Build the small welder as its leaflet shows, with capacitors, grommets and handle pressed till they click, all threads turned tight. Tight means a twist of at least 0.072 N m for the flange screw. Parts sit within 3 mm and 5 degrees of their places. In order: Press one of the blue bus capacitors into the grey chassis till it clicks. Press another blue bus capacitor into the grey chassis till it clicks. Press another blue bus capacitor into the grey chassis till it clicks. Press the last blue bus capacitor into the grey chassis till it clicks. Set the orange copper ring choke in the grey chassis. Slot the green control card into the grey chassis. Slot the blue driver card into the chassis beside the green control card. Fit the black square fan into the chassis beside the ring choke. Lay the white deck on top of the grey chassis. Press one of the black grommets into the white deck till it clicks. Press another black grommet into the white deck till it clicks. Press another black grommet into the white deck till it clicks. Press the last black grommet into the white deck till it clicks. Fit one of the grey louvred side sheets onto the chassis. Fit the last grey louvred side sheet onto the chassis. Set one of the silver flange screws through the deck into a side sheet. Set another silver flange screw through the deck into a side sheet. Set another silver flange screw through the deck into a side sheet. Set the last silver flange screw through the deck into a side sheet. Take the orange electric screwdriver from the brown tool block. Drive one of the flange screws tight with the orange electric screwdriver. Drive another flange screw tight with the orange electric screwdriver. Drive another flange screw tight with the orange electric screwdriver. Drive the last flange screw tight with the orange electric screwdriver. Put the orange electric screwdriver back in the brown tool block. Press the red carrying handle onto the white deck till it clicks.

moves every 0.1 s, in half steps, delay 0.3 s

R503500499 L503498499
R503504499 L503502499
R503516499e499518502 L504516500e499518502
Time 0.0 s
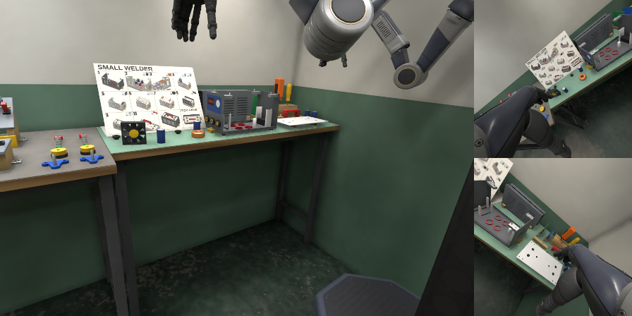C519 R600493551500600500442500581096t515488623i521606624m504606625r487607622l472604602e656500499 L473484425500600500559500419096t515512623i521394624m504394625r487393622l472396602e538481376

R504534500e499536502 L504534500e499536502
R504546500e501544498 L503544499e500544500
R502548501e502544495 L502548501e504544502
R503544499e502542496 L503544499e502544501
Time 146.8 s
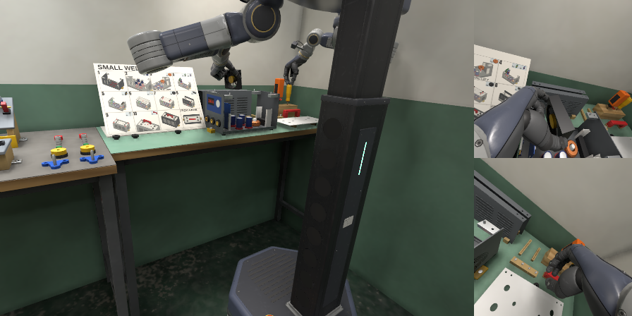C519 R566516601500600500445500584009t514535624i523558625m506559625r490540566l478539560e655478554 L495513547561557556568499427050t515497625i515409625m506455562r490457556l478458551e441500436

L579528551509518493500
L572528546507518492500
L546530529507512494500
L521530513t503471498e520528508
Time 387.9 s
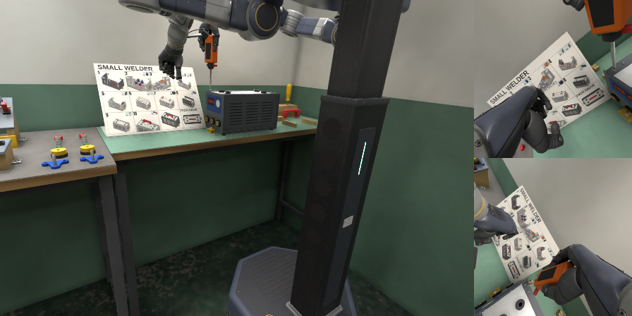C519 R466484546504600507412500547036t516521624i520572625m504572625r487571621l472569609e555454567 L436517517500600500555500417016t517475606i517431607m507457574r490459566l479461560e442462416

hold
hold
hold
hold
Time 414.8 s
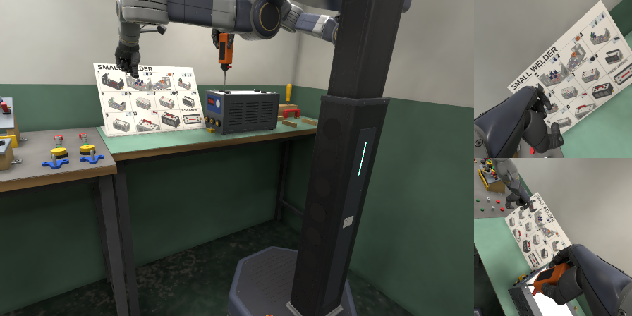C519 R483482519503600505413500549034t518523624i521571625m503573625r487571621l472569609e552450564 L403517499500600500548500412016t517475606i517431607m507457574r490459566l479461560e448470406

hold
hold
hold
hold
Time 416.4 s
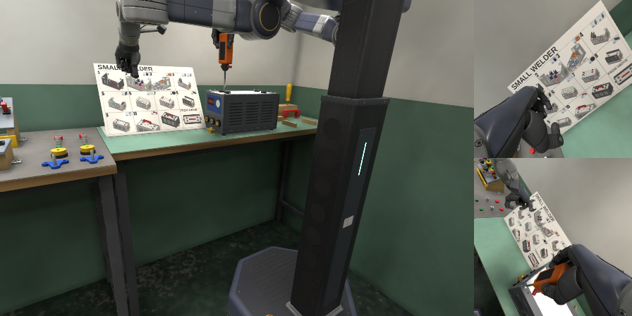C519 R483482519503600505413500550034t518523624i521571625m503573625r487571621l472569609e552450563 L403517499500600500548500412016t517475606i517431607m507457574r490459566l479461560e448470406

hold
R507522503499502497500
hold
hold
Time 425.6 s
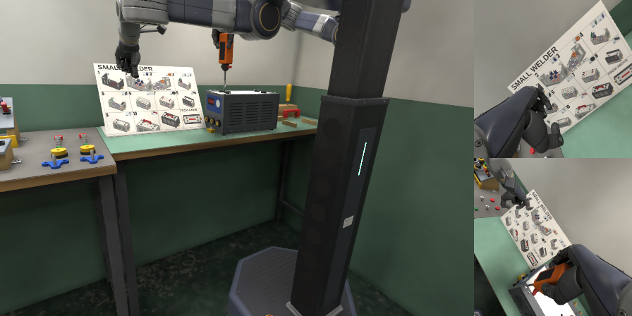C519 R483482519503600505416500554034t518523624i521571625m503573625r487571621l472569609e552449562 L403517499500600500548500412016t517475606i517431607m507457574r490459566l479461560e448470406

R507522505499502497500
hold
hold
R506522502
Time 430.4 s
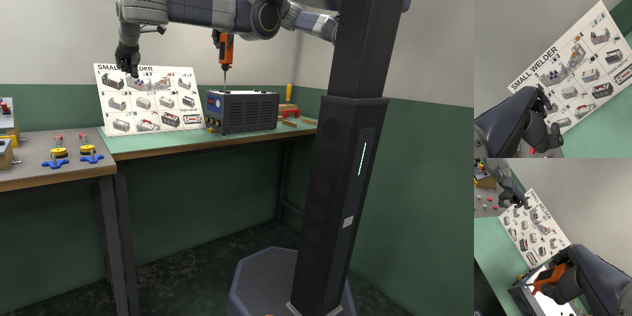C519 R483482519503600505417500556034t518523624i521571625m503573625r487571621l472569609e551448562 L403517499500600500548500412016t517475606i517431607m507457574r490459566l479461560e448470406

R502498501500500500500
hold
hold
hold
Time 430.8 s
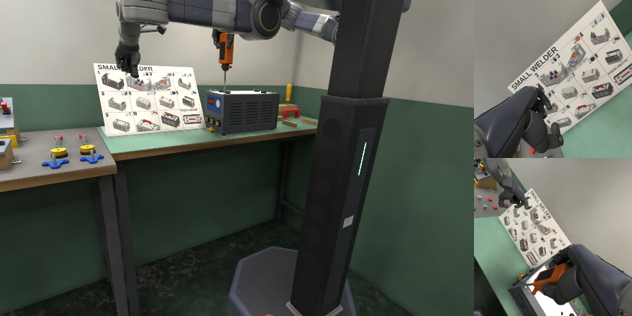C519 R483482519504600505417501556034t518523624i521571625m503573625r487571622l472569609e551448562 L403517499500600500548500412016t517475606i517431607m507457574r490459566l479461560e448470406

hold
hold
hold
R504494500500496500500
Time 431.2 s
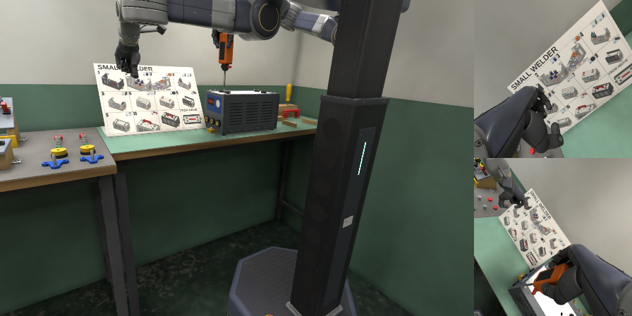C519 R483482519504600505417500556034t518523624i521571625m503573626r487571622l472569609e551448562 L403517499500600500548500412016t517475606i517431607m507457574r490459566l479461560e448470406

R504486500500492500500
R504482500500490500500
R505482498500488500500
R505488498500490500500
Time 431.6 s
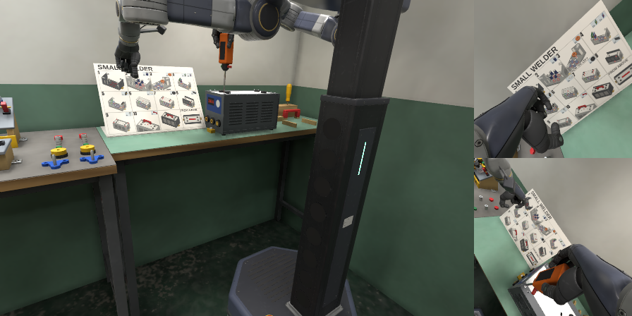C519 R483481519504600505415501553034t518523624i521571625m503573626r487571622l472569609e552448562 L403517499500600500548500412016t517475606i517431607m507457574r490459566l479461560e448470406

R505496498500492500500
R504504500 L503498499
hold
R503502499
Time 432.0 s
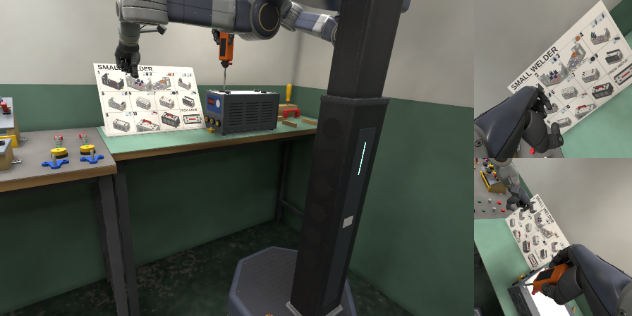C519 R483479519503600505411501546034t518523624i521571625m503573626r487571622l472569609e553448563 L403517499500600500548500412016t517475606i517431607m507457574r490459566l479461560e448470406

hold
hold
R504498500
hold
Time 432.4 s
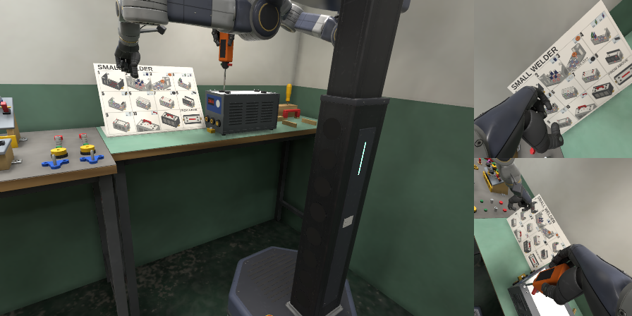C519 R483480519503600505411501546034t518523624i521571625m503573626r487571622l472569609e553449564 L403517499500600500548500412016t517475606i517431607m507457574r490459566l479461560e448470406

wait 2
R503498497503500497500
R504500495506500496500
R502498494503500497500
R503498497
R504502500
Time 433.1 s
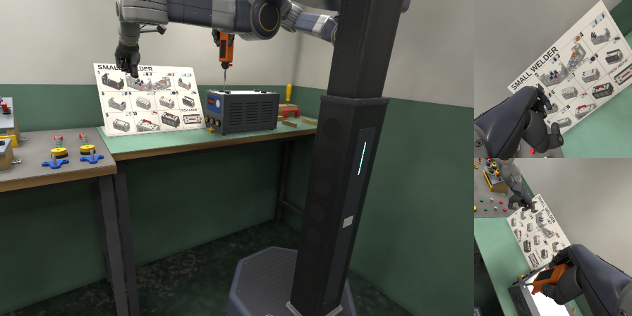C519 R483480519505600506411501546034t518523624i521571625m503573626r487571622l472569609e552449563 L403517499500600500548500412016t517475606i517431607m507457574r490459566l479461560e448470406

R504504501
R504504501
R504502500
R503502497
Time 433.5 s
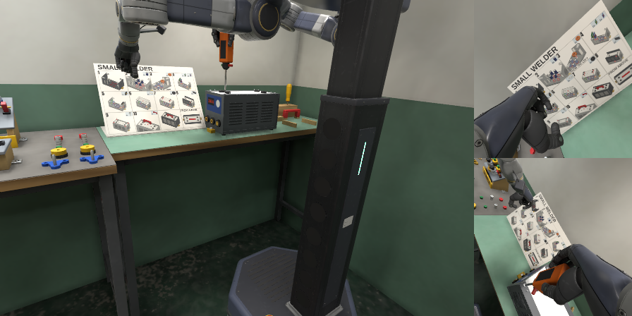C519 R483481518506600507411502546034t518523624i521571625m503573626r487571622l472569609e552449563 L403517499500600500548500412016t517475606i517431607m507457574r490459566l479461560e448470406

R503502499
R503502499
R504502500502502501500
hold
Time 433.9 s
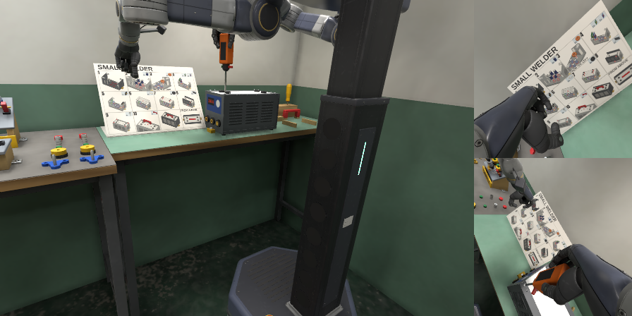C519 R483482518506600507411502546034t518523624i521571625m503573626r487571622l472569609e552450563 L403517499500600500548500412016t517475606i517431607m507457574r490459566l479461560e448470406

R504502500501500498500
hold
hold
hold
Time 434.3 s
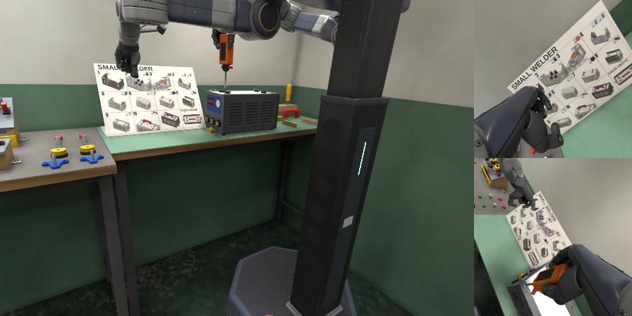C519 R483482518505600507412501547034t518523624i521571625m503573626r487571622l472569609e551449563 L403517499500600500548500412016t517475606i517431607m507457574r490459566l479461560e448470406

hold
hold
hold
hold
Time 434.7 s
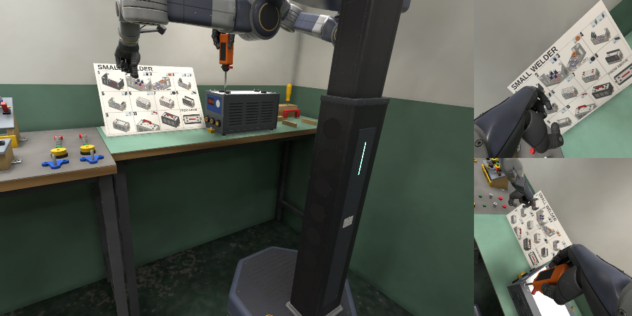C519 R483482518506600507412502547034t518523624i521571625m503573626r487571622l472569609e551449563 L403517499500600500548500412016t517475606i517431607m507457574r490459566l479461560e448470406

R504504501500502500500
hold
R504502500
hold
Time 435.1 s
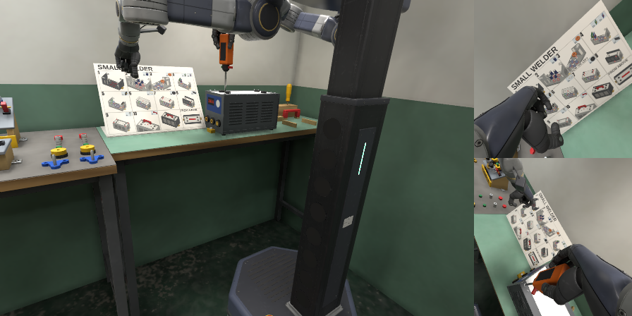C519 R483482518506600507412502547034t518523624i521571625m503573626r487571622l472569609e551450563 L403517499500600500548500412016t517475606i517431607m507457574r490459566l479461560e448470406

Rt502532489
hold
hold
hold
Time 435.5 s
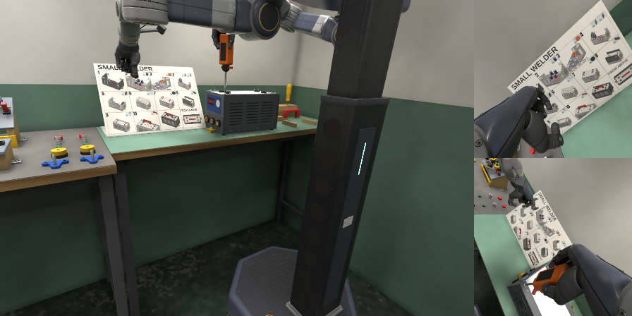C519 R483482518506600507412502547034t518523624i521571625m503573626r487572622l472569609e551450563 L403517499500600500548500412016t517475606i517431607m507457574r490459566l479461560e448470406

hold
hold
R503498499500500500500
hold
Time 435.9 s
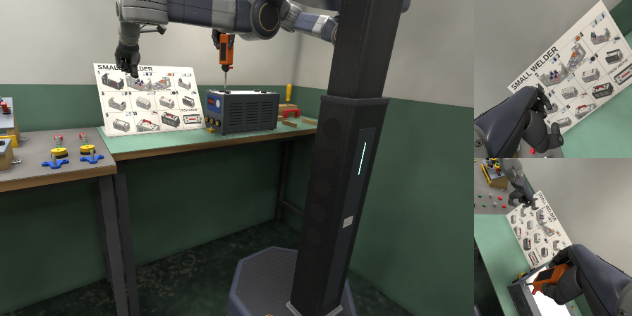C519 R483482518506600507412502547034t518523624i521571625m503573626r487572622l472569609e551450563 L403517499500600500548500412016t517475606i517431607m507457574r490459566l479461560e448470406

hold
R504498500
hold
hold
R504498501500506500500
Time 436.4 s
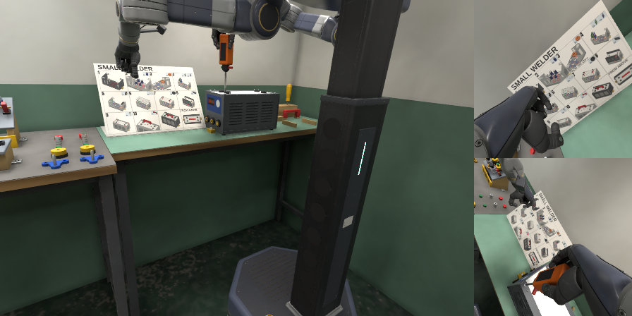C519 R483482518506600507412502547035t518523624i521571625m503573626r487572622l472569609e551450563 L403517499500600500548500412016t517475606i517431607m507457574r490459566l479461560e448470406

R501500503500512500500
R501502503500512500500
R502504501t503532489m501489496
hold
R504506500
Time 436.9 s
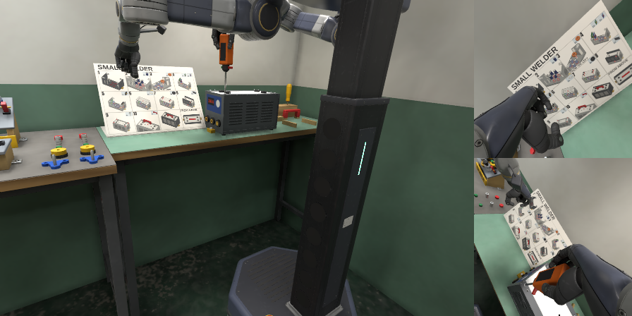C519 R483482519506600507414502551035t518523624i521571625m503573626r487572622l472569609e550449562 L403517499500600500548500412016t517475606i517431607m507457574r490459566l479461560e448470406

R504506500500502500500
hold
hold
hold
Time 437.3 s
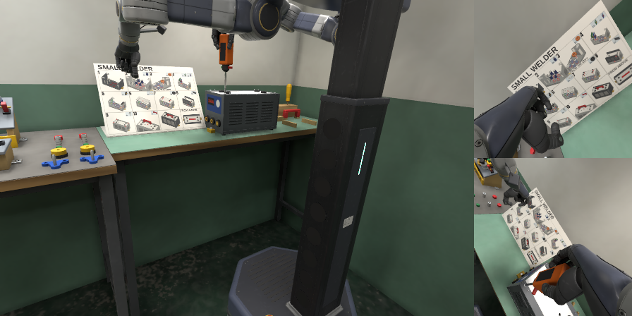C519 R483483519506600507415502552034t518523624i521571625m504573625r487572622l472569609e550449562 L403517499500600500548500412016t517475606i517431607m507457574r490459566l479461560e448470406

hold
Rt507533489i499484496
Ri499486496m500489497l501498500
R502498501500500500500t512535488r500494498
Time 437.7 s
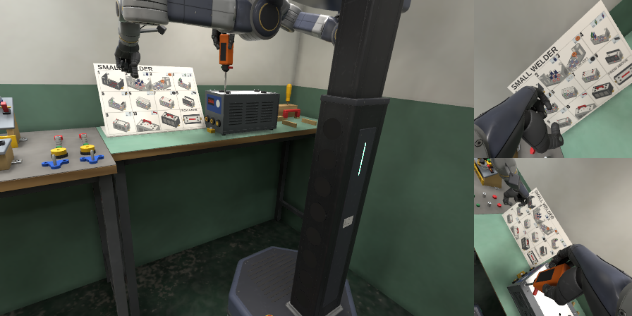C519 R483483518506600507414502552035t513521624i522569625m504573625r487574622l472569609e550449562 L403517499500600500548500412016t517475606i517431607m507457574r490459566l479461560e448470406

R502498501
Rt516536488i498488497m500490497l500498500
hold
Rt517536487r500494499l500499500
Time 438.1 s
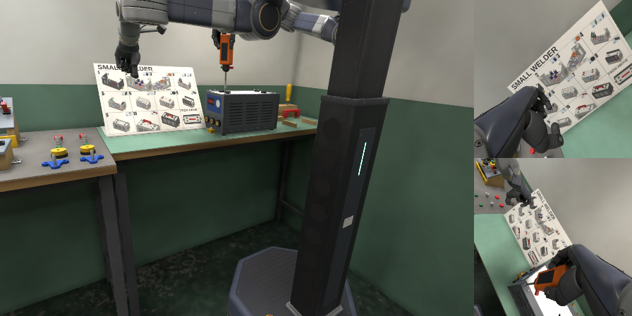C519 R483483518506600507413502550036t511520624i522568625m504573625r488575622l472568609e551450562 L403517499500600500548500412016t517475606i517431607m507457574r490459566l479461560e448470406

hold
R504498500502494501500t519536487l500501500 L508488501
R507496499502478501500 L515474506
R507494499500478500500 L538476517500498500500
R506490496499486502500t515535487i498485496r499494499l501499500 L565488532500494500500e495478507
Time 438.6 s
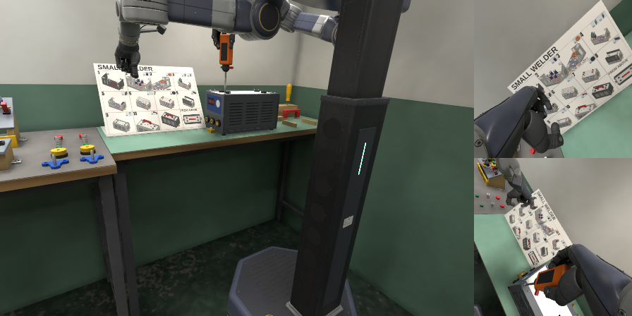C519 R483482518506600507412502547036t513521624i522569625m504573625r488575622l471568609e551450563 L403516499500600500548500412016t517475606i517431607m507457574r490459566l479461560e448470406

R503482497499502502500 L579496538500494500500e493472512
R501472498502520501500i498483495m500488496 L584498538500494500500e490472520
R502458501502528501500 L584498538500494500500e485482526
R508456507502528501500t494523491i499484495m500488497r501496499l501497500 L582496537500494500500e481478536
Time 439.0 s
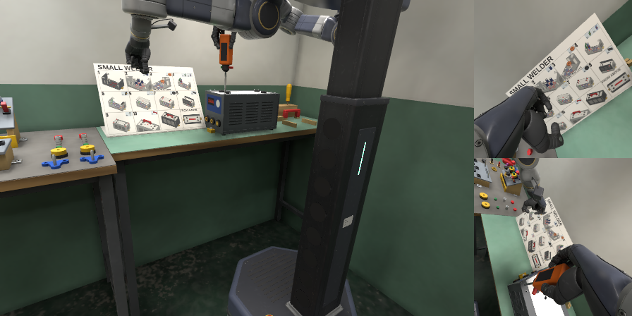C519 R484482519506600507407503537035t519522624i522571626m504574626r487574622l472567609e553451565 L417513507500600500551500414016t517475606i517431607m507457574r490459566l479461560e447465407

R524478536500520500500t490505500i500492498m500493500r501497500 L574504536500494500500e481482538
R539492565500512500500t486481511i501506504m500502504r501497501l500495500 L555510529
R528500548500506500500t487483510i501505504m500501504r500497501l500494500 L528508516
Rt489487508i501503503m500499503r500496501l500494500
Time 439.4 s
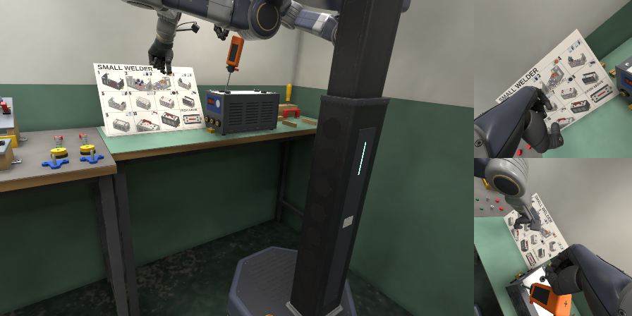C519 R485474522506600507414501551000t528552615i520555622m504559622r487568621l472565609e553446563 L432513514500600500555500416016t517475606i517431607m507457574r490459566l479461560e444460413

R502500494t496498502i501497500m500495500r500495500l500494500 L501498496
Rt499503500i500494499m500494499r500495500l500494500
Rt498503500i500494499m500494499r500494500l500495500
Rt499502500i500496500m500495500r500495500
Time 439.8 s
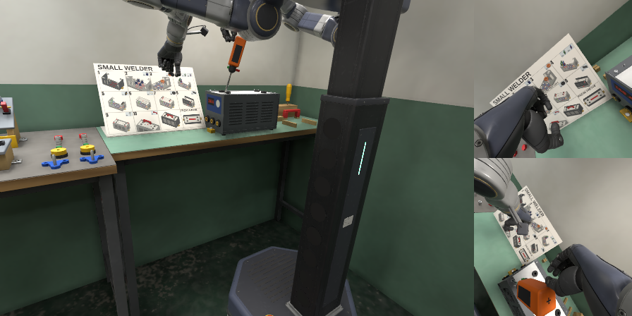C519 R488474528506600506416502554005t517539624i521559626m504558626r488563622l472558609e557447566 L435514516500600500555500417016t517475606i517431607m507457574r490459566l479461560e443460415

Rt499503500i500496500m500496500r500495500
Ri500496500r500494500
Rt500511496i499493497m500497498r500494500
Rt501515494i499492497m500496498
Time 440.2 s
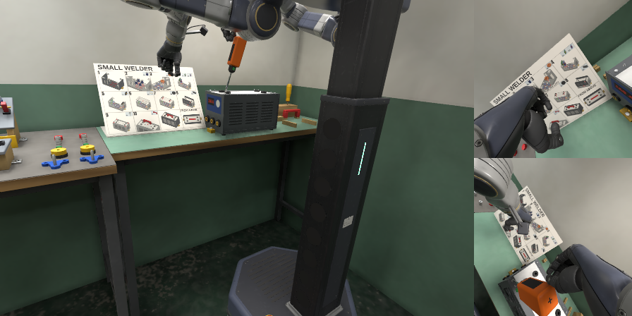C519 R489474528506600507416502554000t516543624i521554626m504552625r488557622l472553609e558447566 L435514516500600500555500417016t517475606i517431607m507457574r490459566l479461560e443460415

Rt501506499i500498499m500499500
R503498499t501502499
hold
Rt500503499
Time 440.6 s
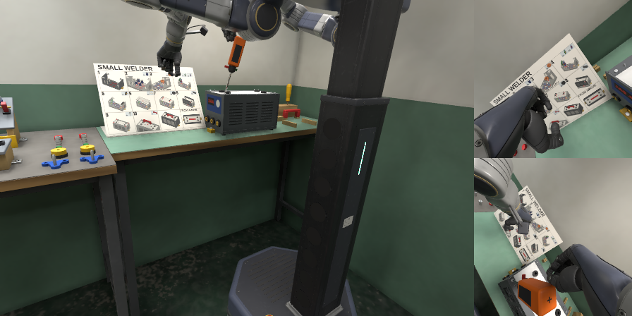C519 R489475528506600507416502554000t515545624i521554626m504550625r488551622l472553609e558447566 L435514516500600500555500417016t517475606i517431607m507457574r490459566l479461560e443460415

hold
hold
hold
hold
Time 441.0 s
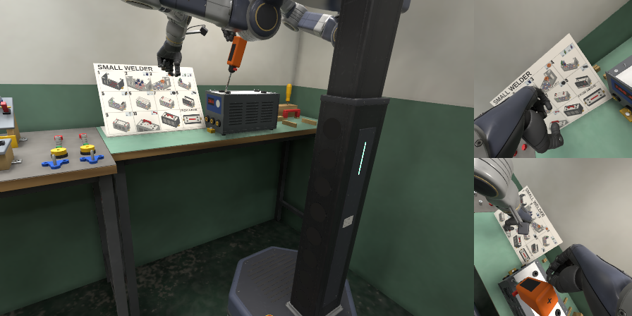C519 R488474528506600507416502554000t515543624i521554626m504550625r488551622l472553609e557447566 L435514516500600500555500417016t517475606i517431607m507457574r490459566l479461560e443460415

hold
hold
hold
hold
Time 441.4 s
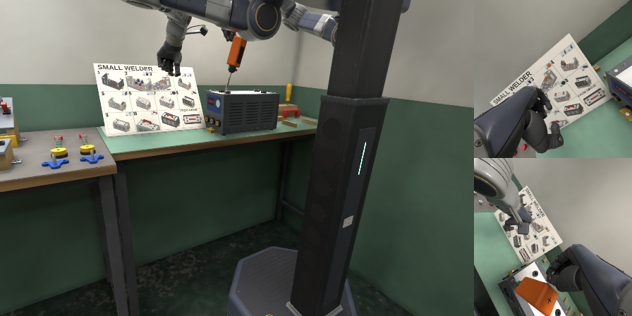C519 R488474528506600507416502554000t515543624i521554626m504550625r488551622l472553609e557447566 L435514516500600500555500417016t517475606i517431607m507457574r490459566l479461560e443460415

hold
hold
hold
hold
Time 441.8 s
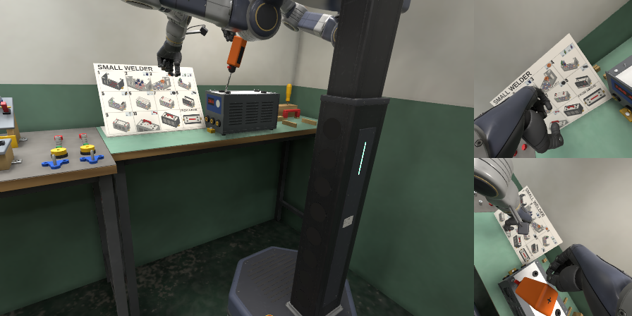C519 R489474528506600507416502554000t515543624i521554626m504550625r488551622l472553609e557447566 L435514516500600500555500417016t517475606i517431607m507457574r490459566l479461560e443460415

hold
hold
hold
hold
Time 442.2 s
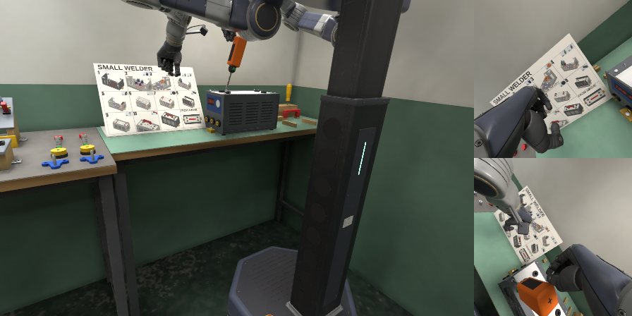C519 R488474528506600507416502554000t515543624i521554626m504550625r488551622l472553609e557447566 L435514516500600500555500417016t517475606i517431607m507457574r490459566l479461560e443460415

hold
hold
hold
hold
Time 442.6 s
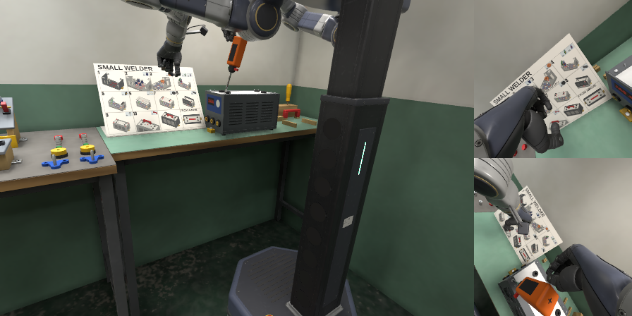C519 R488474528506600507416502554000t515543624i521554626m504550625r488551622l472553609e557447566 L435514516500600500555500417016t517475606i517431607m507457574r490459566l479461560e443460415

hold
hold
hold
hold
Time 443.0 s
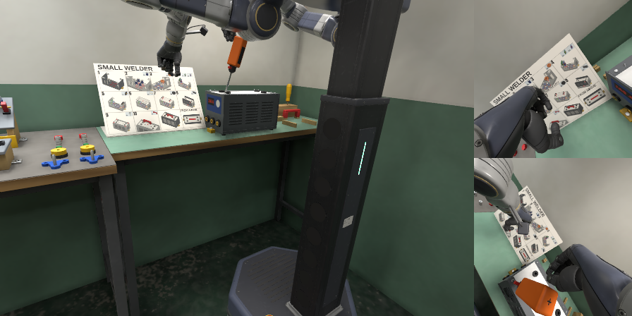C519 R488474528506600507416502554000t515543624i521554626m504550625r488551622l472553609e557447566 L435514516500600500555500417016t517475606i517431607m507457574r490459566l479461560e443460415

hold
hold
hold
hold
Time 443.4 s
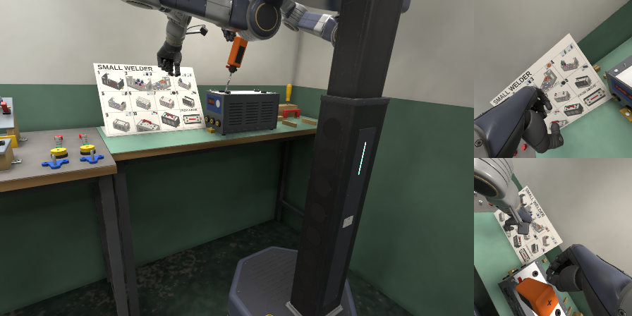C519 R488474528506600507416502554000t515543624i521554626m504550625r488551622l472553609e557447566 L435514516500600500555500417016t517475606i517431607m507457574r490459566l479461560e443460415

hold
hold
hold
hold
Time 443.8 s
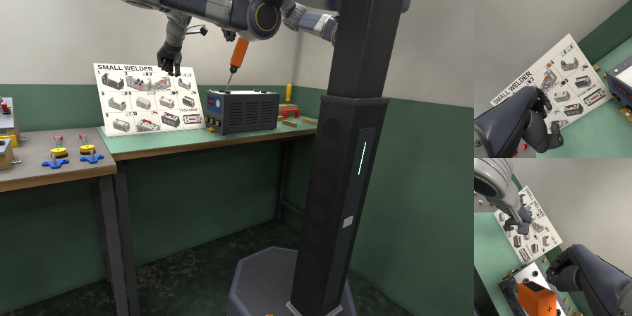C519 R488474528506600507416502554000t515543624i521554626m504550625r488551622l472553609e557447566 L435514516500600500555500417016t517475606i517431607m507457574r490459566l479461560e443460415

hold
hold
hold
hold
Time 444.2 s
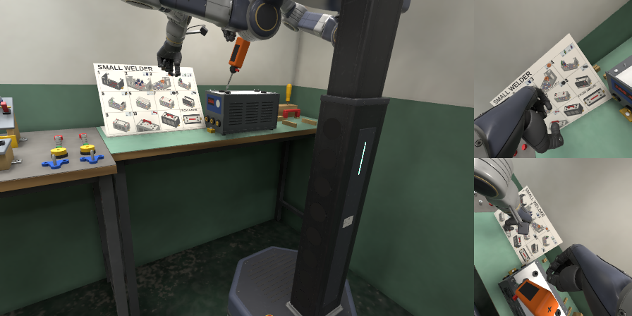C519 R488474528506600507416502554000t515543624i521554626m504550625r488551622l472553609e557447566 L435514516500600500555500417016t517475606i517431607m507457574r490459566l479461560e443460415

hold
hold
hold
hold
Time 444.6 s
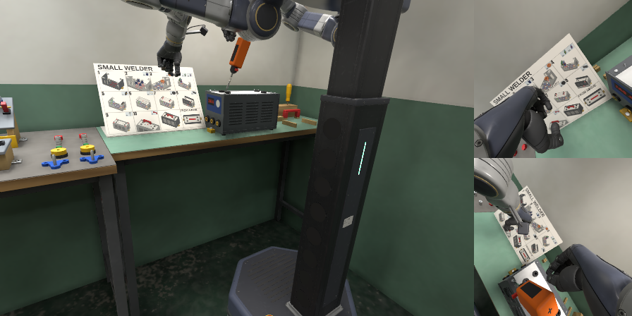C519 R488474528506600507416502554000t515543624i521554626m504550625r488551622l472553609e557447566 L435514516500600500555500417016t517475606i517431607m507457574r490459566l479461560e443460415

hold
hold
hold
hold
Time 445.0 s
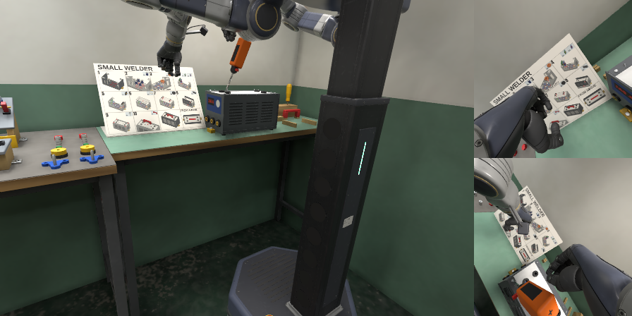C519 R488474528506600507416502554000t515543624i521554626m504550625r488551622l472553609e557447566 L435514516500600500555500417016t517475606i517431607m507457574r490459566l479461560e443460415

hold
hold
hold
hold
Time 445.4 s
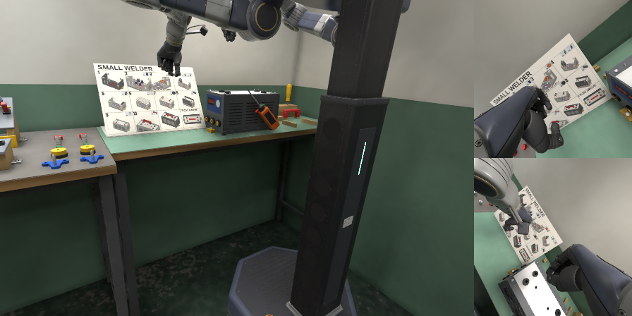C519 R488474528506600507416502554000t515543624i521554626m504550625r488551622l472553609e557447566 L435514516500600500555500417016t517475606i517431607m507457574r490459566l479461560e443460415

hold
hold
hold
hold
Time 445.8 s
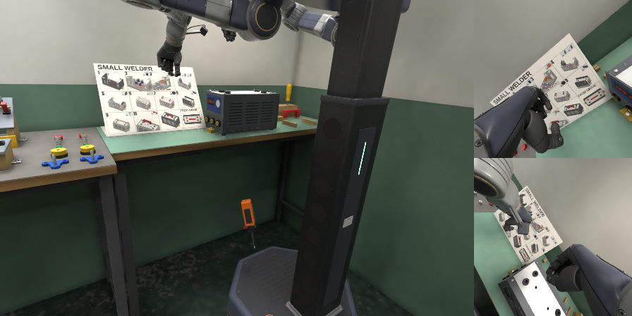C519 R488474528506600507416502554000t515543624i521554626m504550625r488551622l472553609e557447566 L435514516500600500555500417016t517475606i517431607m507457574r490459566l479461560e443460415

hold
hold
hold
hold
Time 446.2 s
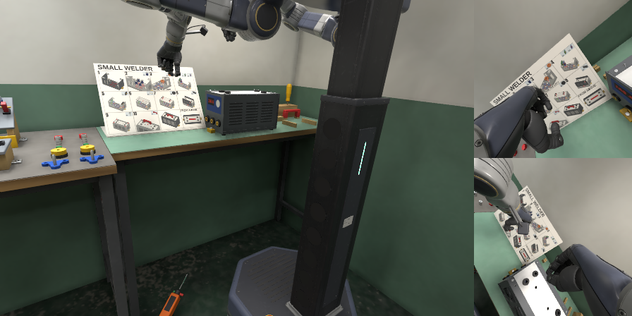C519 R489474528506600507416502554000t515543624i521554626m504550625r488551622l472553609e557447566 L435514516500600500555500417016t517475606i517431607m507457574r490459566l479461560e443460415

hold
hold
hold
hold
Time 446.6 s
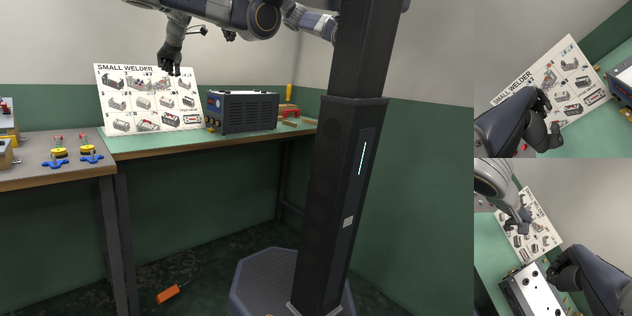C519 R488474528506600507416502554000t515543624i521554626m504550625r488551622l472553609e557447566 L435514516500600500555500417016t517475606i517431607m507457574r490459566l479461560e443460415

hold
hold
hold
hold
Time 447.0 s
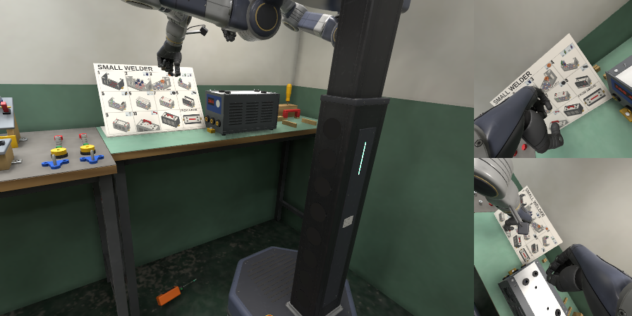C519 R488474528506600507416502554000t515543624i521554626m504550625r488551622l472553609e557447566 L435514516500600500555500417016t517475606i517431607m507457574r490459566l479461560e443460415

hold
hold
B498506504
B494518511
B490531519
